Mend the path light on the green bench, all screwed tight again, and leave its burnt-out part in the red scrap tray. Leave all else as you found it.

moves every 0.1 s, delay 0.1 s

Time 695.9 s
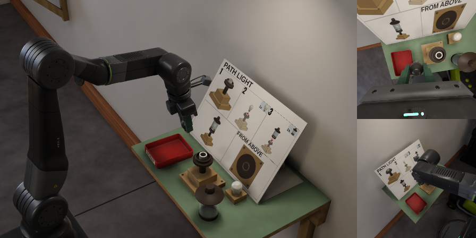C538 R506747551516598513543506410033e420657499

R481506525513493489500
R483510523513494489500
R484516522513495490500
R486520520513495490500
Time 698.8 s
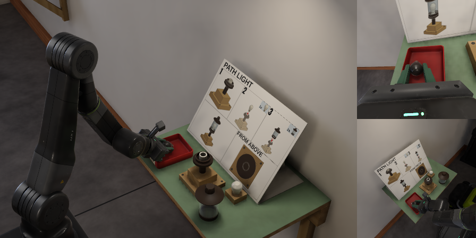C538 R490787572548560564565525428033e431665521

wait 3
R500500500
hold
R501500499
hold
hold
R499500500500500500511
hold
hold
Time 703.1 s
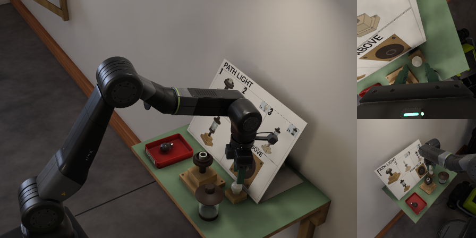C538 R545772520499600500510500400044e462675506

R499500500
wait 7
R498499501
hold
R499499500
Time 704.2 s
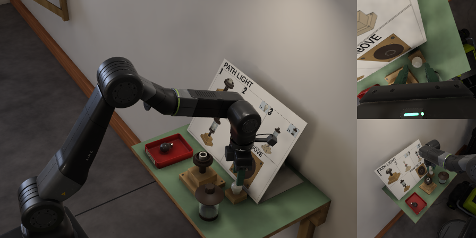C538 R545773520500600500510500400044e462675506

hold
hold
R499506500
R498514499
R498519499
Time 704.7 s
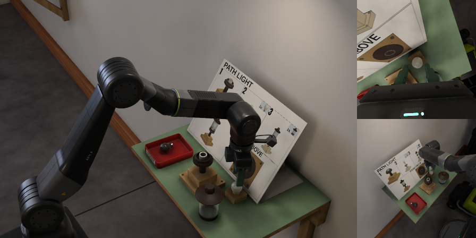C538 R545775520500600500510500400044e463675506

R499519499
R499517499
R499513499
R499507499
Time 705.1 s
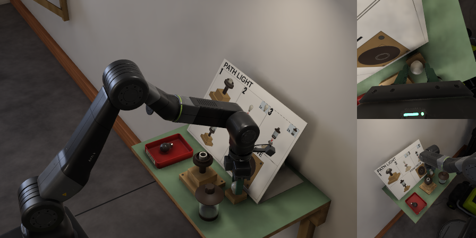C538 R545783519500600500510500400044e466678507

R499502499
hold
hold
R499499500499500500482
hold
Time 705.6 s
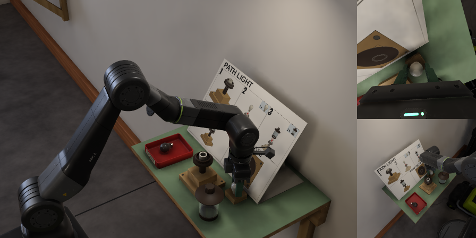C538 R545785519500600500510500400044e466678507

hold
hold
hold
R499492500500500500492
R499482500
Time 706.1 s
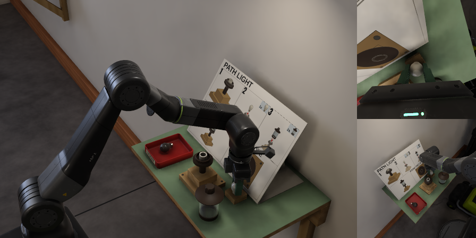C538 R545785519500600500510500400033e466678507

R499471500
R499462500
R498454501
R498449501
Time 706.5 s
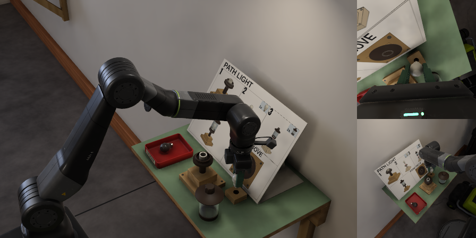C538 R545773519500600500510500400033e462675506

R489452506500498500500
R476459514500495500500
R464473522500493500500
R457489526500492501500
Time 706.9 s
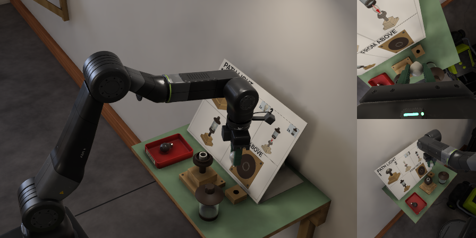C538 R542755521500600500512500401033e453669504

R458498525500492501500
R463501522500492500500
R473506515500494500500
R484511508501497500500
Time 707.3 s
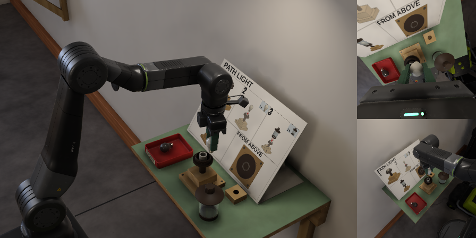C538 R523750533500600499525499403033e439663504

R493510503
R498504501500499500500
hold
R499499499500500500500
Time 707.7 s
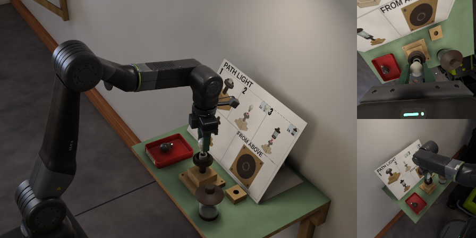C538 R519754535500600500528500404033e438663505

hold
hold
R499501500
R499503500
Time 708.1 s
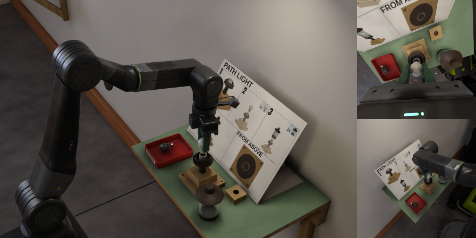C538 R519754535500600500528500404033e438663505

R499505499
R499507499
R499507500
R499506500
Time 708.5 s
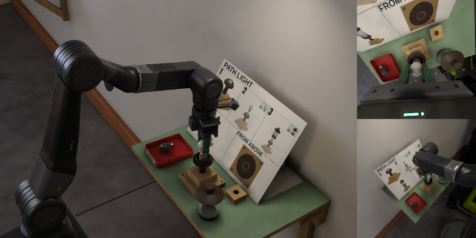C538 R519757535500600500528500404033e438663505

hold
R499501500
R499501500500500500500
hold
R499501500500504500500
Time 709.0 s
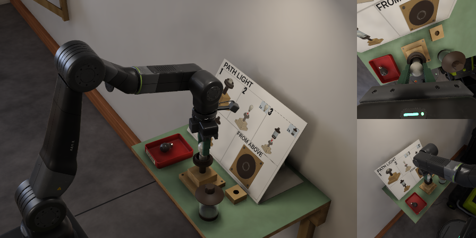C538 R519758535500600500528500404033e439663506

R499501500500523500500
R499501500500543500500
R499501500500552500500
R499501500500554500500
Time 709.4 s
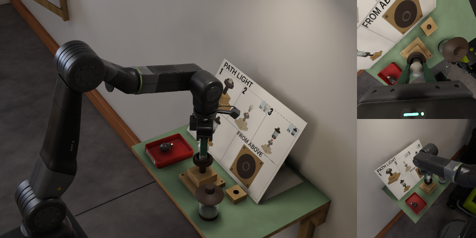C538 R519758535500600500485500401033e439663506

R499501500500555500500
R499501500500555500500
R499501500500554500500
R499501500500554500500
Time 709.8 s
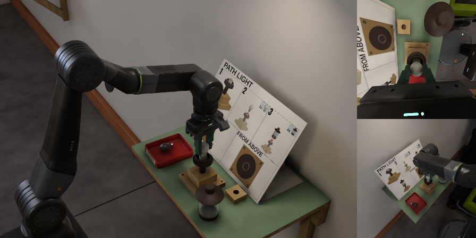C538 R519758535500600500423500436033e439663505

R499501501500554500500
R499501501500555500500
R499501501500555500500
R499501501500554500500
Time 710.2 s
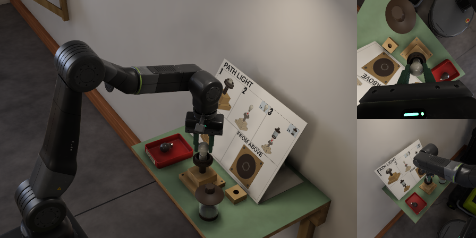C538 R519758535500600500403500523033e439663506

R499501501500554500500
R499501500500554500500
R499501500500554500500
R499501500500555500500
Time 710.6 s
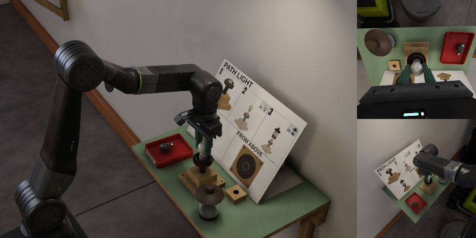C538 R519758535500600500450500586033e439663506

R499501500500555500500
R500501500500554500500
R500501500500554500500
R500501500500555500500
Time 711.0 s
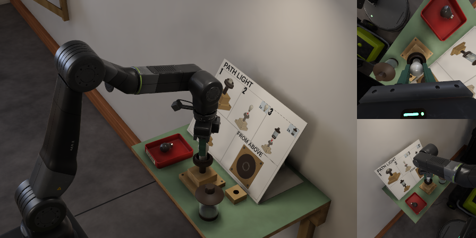C538 R519758535500600500529500596033e439663506

R499501500500555500500
R499501500500554500500
R499501500500554500500
R499501500500555500500
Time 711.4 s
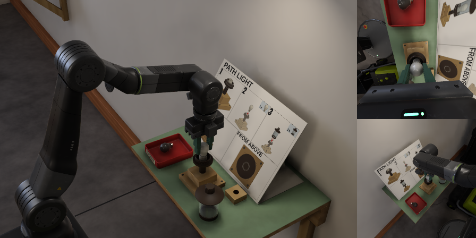C538 R519759535500600500590500544033e439663506

R499501500500555500500
R499501500500554500500
R499501500500554500500
R499501500500551500500
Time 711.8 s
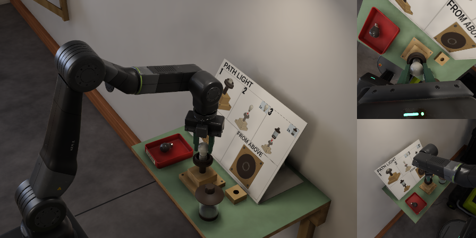C538 R519759535500600500593500463033e439663506

R499501500500532500500
hold
R499501500500502500500
hold
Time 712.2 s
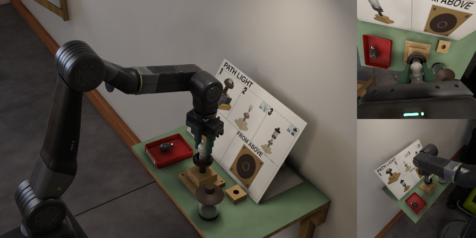C538 R519759535500600500573500431033e439663506

R499499500500500500500
hold
hold
hold
R499499500500500500510
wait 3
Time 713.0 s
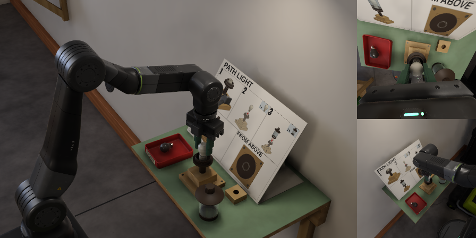C538 R519759535500600500573500431043e439663506

R499500499500498500500
R499500499500482500500
R499501499500461500500
R499501500500449500500
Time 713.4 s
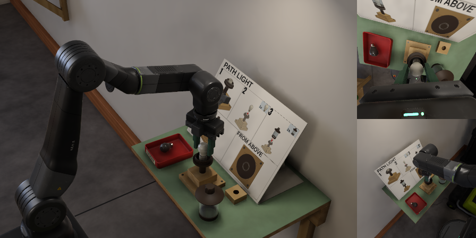C538 R519759535500600500580500440043e439663506

R499500500500446500500
R499499499500446500500
R499499499501447500500
R499499500501447500500
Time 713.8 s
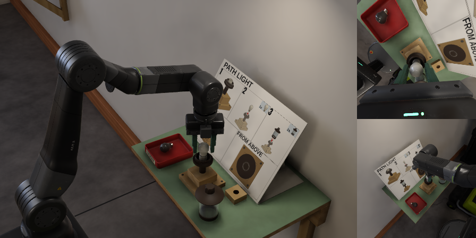C538 R519759535500600499599500516043e439663506

R499499500500446500500
R499499499500446500500
R499499499500447500500
R499499500500447500500
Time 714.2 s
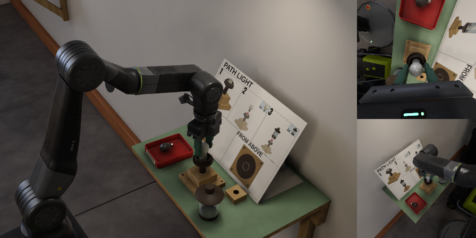C538 R519759535500600500556500583043e439663506

R499499500500446500500
R499499499500446500500
R499499499500447500500
R499499500500447500500
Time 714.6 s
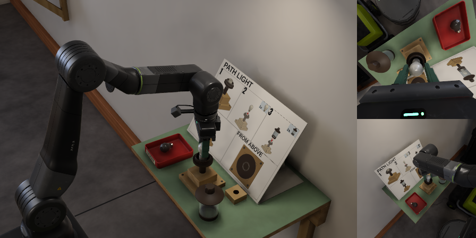C538 R519759535499600500477500597043e439663506

R499499500500446500500
R499499499500446500500
R499499499500446500500
R499499500500447500500
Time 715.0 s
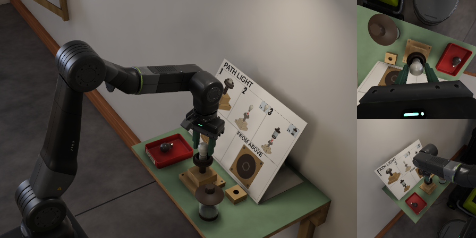C538 R519759535499600500413499549043e439663506

R499499500501447500500
R499499499501446500500
R499499499500446499500
R498499500500446499500
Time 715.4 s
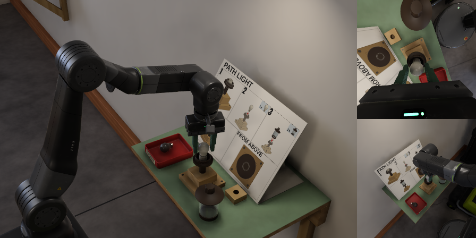C538 R519759535499600500405499470043e439663506

R498499500500447500500
R499499499500447500500
R500499499500446500500
R499499500500446500500
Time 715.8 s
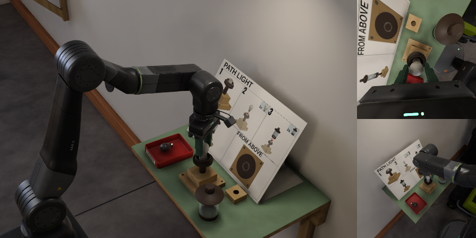C538 R519759535499600500457500410043e439663506

R499499500500448500500
R499499500501465500500
R499499499501487500500
hold
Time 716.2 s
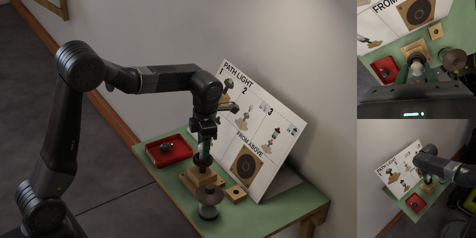C538 R519758535499600500526500403043e439663506

R499500499500500500500
R499500500
R499499500500500500484
hold
hold
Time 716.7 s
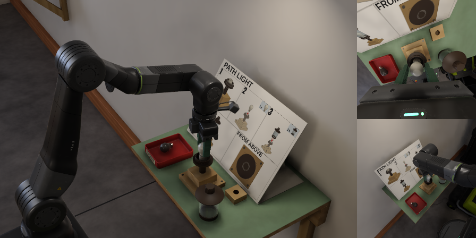C538 R519758535499600500528500404043e439663506

hold
hold
hold
R499500500500502499500
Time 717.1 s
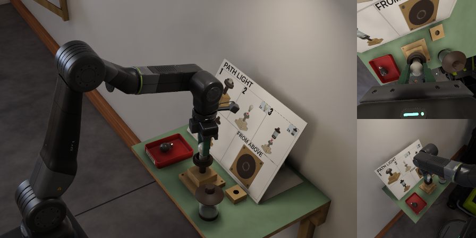C538 R519758535499600500528500404033e439663506

R499500500500519499492
R499500500500540500500
R499500500500551500500
R499500500500553500500
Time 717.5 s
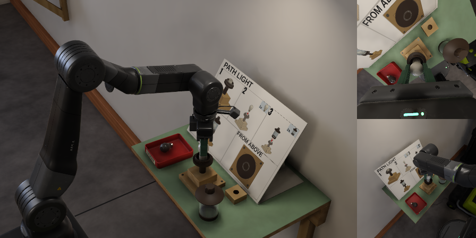C538 R519758535500600500488500401033e439663505

R499500500500553500500
R499500500500554500500
R499500500500554500500
R499500500500553500500
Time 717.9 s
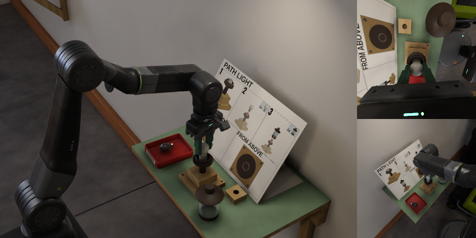C538 R519759535500600500425500433033e439663505

R499500500500553500500
R499500500500554500500
R499500500501554500500
R499500500501554500500
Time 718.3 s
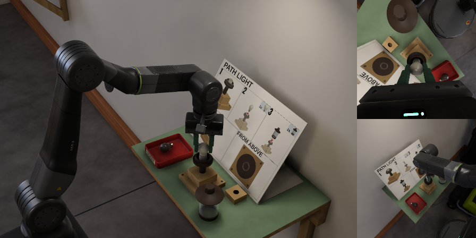C538 R519759535500600500402500519033e439663506

R499500500500554500500
R499500500500554500500
R499500500500553500500
R499500500500553500500
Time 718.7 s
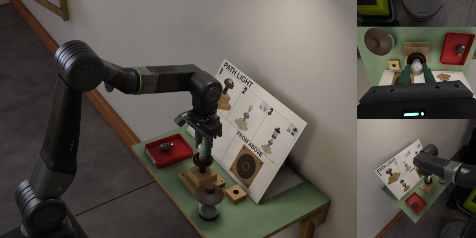C538 R519759535500600500448500585033e439663506

R499500500501554500500
R499500500500554500500
R499500500500554500500
R499500500501554500500
